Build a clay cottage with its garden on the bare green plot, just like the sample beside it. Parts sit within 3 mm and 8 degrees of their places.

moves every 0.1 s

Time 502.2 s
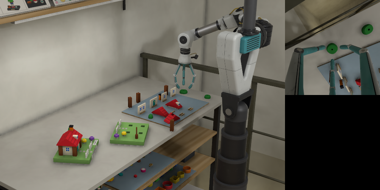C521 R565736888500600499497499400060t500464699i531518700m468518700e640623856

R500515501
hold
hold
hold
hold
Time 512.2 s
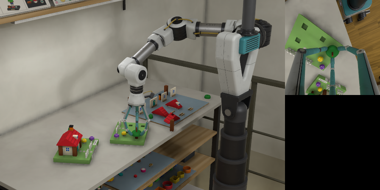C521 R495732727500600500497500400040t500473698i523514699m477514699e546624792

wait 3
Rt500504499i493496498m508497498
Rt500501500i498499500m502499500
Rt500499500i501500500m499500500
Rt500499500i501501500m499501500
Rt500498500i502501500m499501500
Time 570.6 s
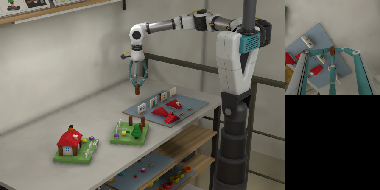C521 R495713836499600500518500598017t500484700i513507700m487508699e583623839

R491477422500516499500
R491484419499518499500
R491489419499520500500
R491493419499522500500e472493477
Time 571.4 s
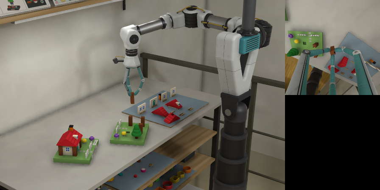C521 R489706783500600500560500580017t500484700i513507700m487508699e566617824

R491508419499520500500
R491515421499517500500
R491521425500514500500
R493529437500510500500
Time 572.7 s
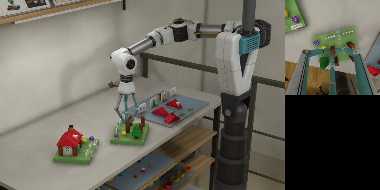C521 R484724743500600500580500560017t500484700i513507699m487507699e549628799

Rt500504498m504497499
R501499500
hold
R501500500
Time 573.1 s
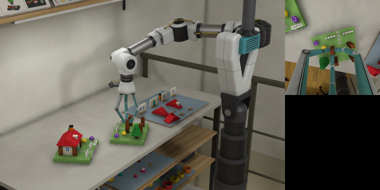C521 R484724743500600500580500560017t500484699i512507699m487507699e549628799

hold
hold
R501499499501500499500
R501500499501499499500
R502501499500499498500
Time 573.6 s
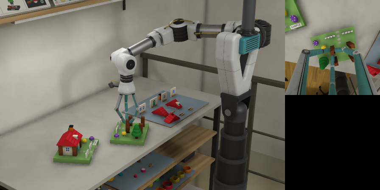C521 R484725743501600500580499561017t500484699i512507699m487507699e549628799

R501503499500499499500
R501503499
R500503499
R500503499
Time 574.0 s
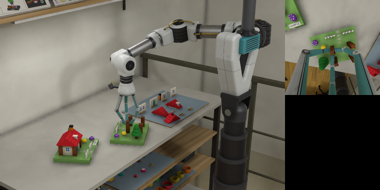C521 R485726743502600500579499561017t500484699i512507699m487507699e549629798

R501504499
R501506499
R501506499
R501506499
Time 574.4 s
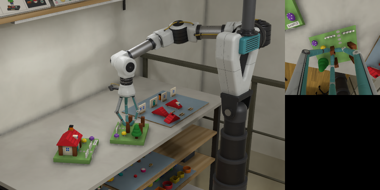C521 R485728743501600500579499561017t500484699i512507699m487507699e549630798

R500504499
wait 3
R501500500t500502499i498498499m503498499
Rt500501500i500499500m501500500
Rt500499500i501500500m499500500
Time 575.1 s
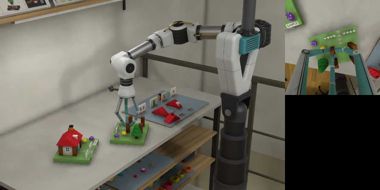C521 R485729743501600500579499561018t500484699i513507699m487508699e549631798

Rt500498500i502501500m498501500
Rt500498500m498501500
Rt500497500i503502500m497501500
Ri504502500m497502500
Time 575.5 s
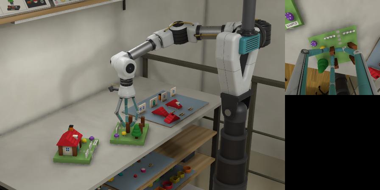C521 R485729743501600500579499561022t500482699i514508699m485509699e549631798

Rt500498500
Ri502501500
hold
R500495499t500499500
R500485499
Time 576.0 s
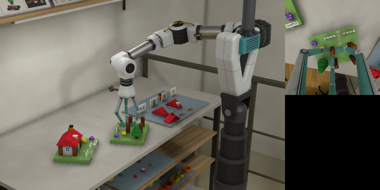C521 R485729743501600500579499561028t500480699i518510699m482510700e549631798

R502475506500497500500
R506468521500491500500
R511470539500481500500
R515477554500467500500
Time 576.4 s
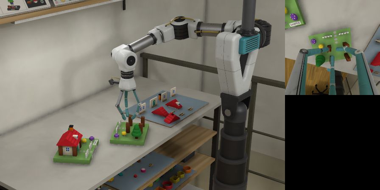C521 R486720749501600500573499568029t500479699i518510699m482510700e552625804

R517486560500455500500
R516492559500448500500
R515496555500446500500
R514499551500445500500e526498532
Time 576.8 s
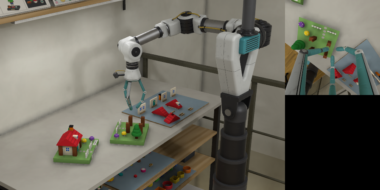C521 R491716769500600501526499596029t500479699i518510699m482510700e561622819

R514501550500445500500
R514502550500445500500
R514504552500445500500
R515507556500446500500
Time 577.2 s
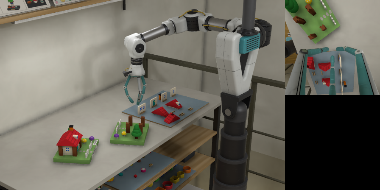C521 R496717787499600500463499593029t500479699i518510699m482510700e571622829

R515512557500451499500
R514518552500462499500
R511522540500474500500
R507523525500485500500
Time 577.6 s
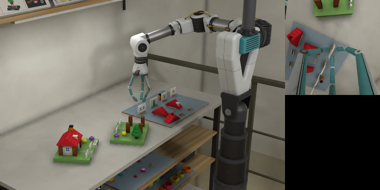C521 R500723805500600500424500565029t500479699i518510699m482510700e580626837

R504519512
R501510505501497500500
hold
R500500499
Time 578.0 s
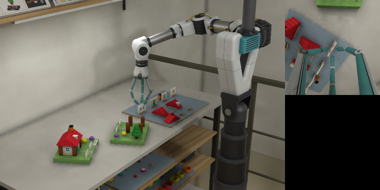C521 R501728809500600500420500559029t500479699i518510699m482510700e582629838

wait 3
R500499498
R500499497
hold
hold
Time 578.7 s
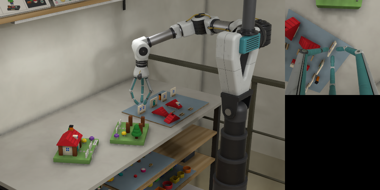C521 R501728808500600500420500559029t500479699i518510699m482510700e581629838

hold
R500504499t500501500i499499500m501499500
R500509499500501500500t500502500i496498499m504498499
R500513499t500509498i488493496m513493496
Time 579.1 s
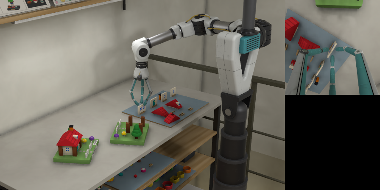C521 R501730808500600500420500560024t500480699i516509699m484509699e581630837

R500512499t500500501i499500500m502499500
R500508499t500499501i503502502m497502501
hold
hold
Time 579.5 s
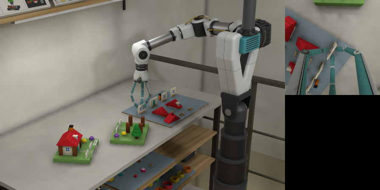C521 R501733808500600500420500560025t500481699i516509700m484509699e581632837

hold
Rt500503500i497498500m502499500
Rt500505500i495497500m503498500
Rt500505500m503498500
Rt500505500i495497500m503498500
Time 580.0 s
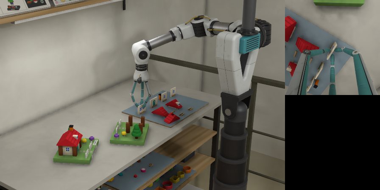C521 R501733808500600500420500560016t500486699i512507700m487508699e581632837

Rt500505500i495497500m503498500
Rt500505500i495497500m503498500
Rt500501500i499499500m504498501
Rm504498500
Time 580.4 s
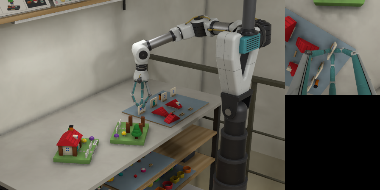C521 R501733808500600500420500560009t500489700i508505700m490506700e581632837

Rt500499500m504497500
Rm505496499
hold
Rm505497499
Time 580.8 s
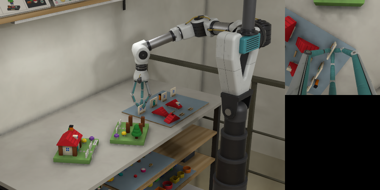C521 R501733808500600500420500560007t500487700i509505700m494504700e581632837

Rt500505498i494497498m504497498
Rt500511496i488493495m510494495
Rt500515494i483490492m515490492
Rt500515494i484490492m516489492
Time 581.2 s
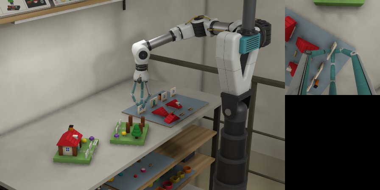C521 R501733808500600500420500560002t500490699i505504699m497504699e581632837

R500497498t500514495
R500489498m515489493
R500479497500502500500m514490493
R501466489500511500500
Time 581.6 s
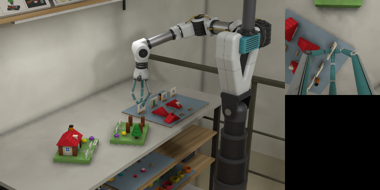C521 R501729808500600500421500561001t500490699i505504699m497504699e581630837

R501459478500523500500e498476500
R500461467500536500500e493477496
R500469462500546500500e490480493
R500480461500551499500e487487490
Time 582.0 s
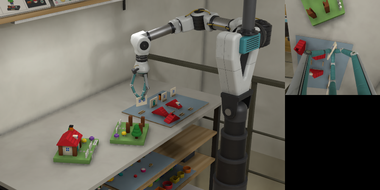C521 R501717798499600500453499588001t500490699i505504699m497504699e579623837

R500485462500554499500e486490489
R501490464500554499500e488493490
R501492466500555500500e488494490
R501493467500555500500
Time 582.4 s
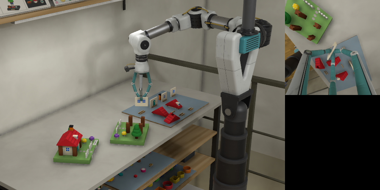C521 R501714786500600500515500599001t500490699i505504699m497504699e575619833

R501495467500555500500
R501495467500554500500
R501496467500554500500
R500496466500554500500
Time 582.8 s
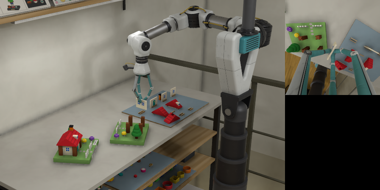C521 R502712775500600500571500571001t500490699i505504699m497504699e570618829

R500497464500555500500
R500498461500554500500
R501499458500552500500e481495479
R501501456500546500500
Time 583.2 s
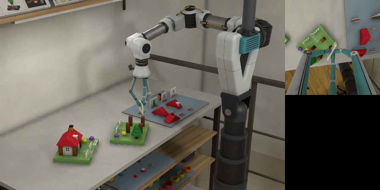C521 R502712763500600500599500516001t500490699i505504699m497504699e565616822

R501503456500538500500
R501506463500526500500
R501509473500515500500
R500508485
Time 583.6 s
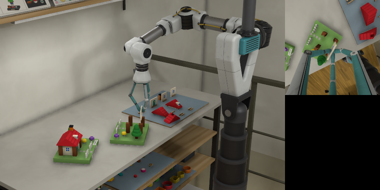C521 R502715751500600500599500487001t500490699i505504699m497504699e559616815

R500504493
hold
hold
hold
R501500498500502501500
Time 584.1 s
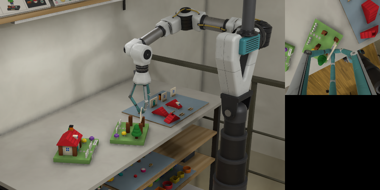C521 R502715750500600500599500486001t500490699i505504699m497504699e558617814

R502501497501503501500
R502502498501503501500
R501502498
R500503499
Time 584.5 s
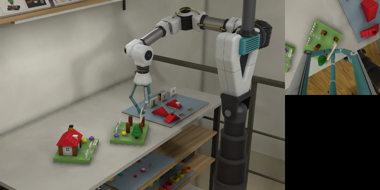C521 R502716750499600501599501483001t500490699i505504699m497504699e558617814

R500503499
R500504499
R500505499
R500506499
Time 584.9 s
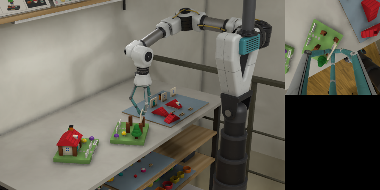C521 R502718750499600501599501483001t500490699i505504699m497504699e558618814

R501507499
R501507498t500512496m515489492
R501507498
R500506498
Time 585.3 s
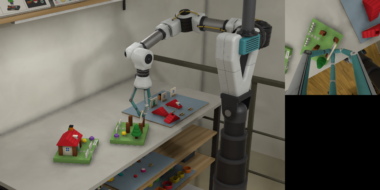C521 R503720750499600501599501483001t500490699i505503699m497504698e558619814

R500506499
R500506499
R500507499
R500507498
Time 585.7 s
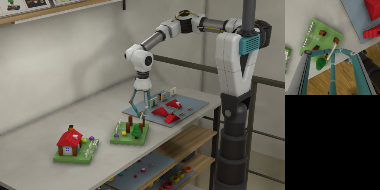C521 R502723750499600501599501483001t500490699i505503699m497504698e557621814

R500507498
R500506499
R500506499
R500506499
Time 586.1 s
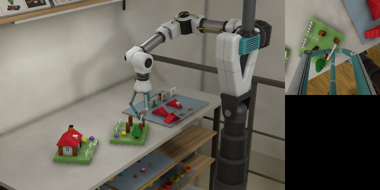C521 R502725750499600501599501483001t500490699i505503699m497504698e557622813

R500507498
R500507499
R500507499
R500506499
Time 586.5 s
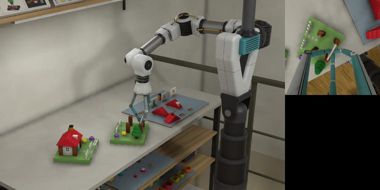C521 R502728750499600501599501483001t500490699i505503699m497504698e557624813

R500506498
R500505498
hold
hold
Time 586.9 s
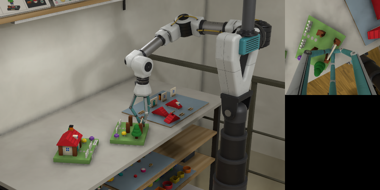C521 R502730750499600501599501483001t500490699i505503699m497504698e557625813

hold
Rt500507498i492495497m508495497
Rt500501500i500500501m500500501
Rt500499500i501500500m499500500
Rt500498500i501500500m499500500
Rt500498500i502500499m498500499
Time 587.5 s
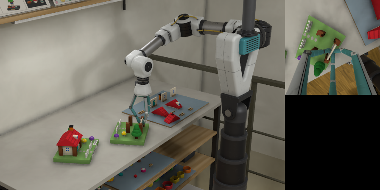C521 R502730750499600501599501483005t500487699i507505699m496505699e557625813

Rt500498499i502501499m498501499
Rt500492500i508505500m489506500
Ri508505501m489505501
Rt500496501
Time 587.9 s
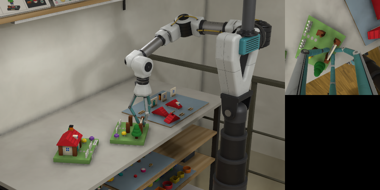C521 R502730750499600501599501483022t500480699i514508699m487509699e557625813

Ri503501500
R501494499
R501483499t500501500i501500500
R504474508
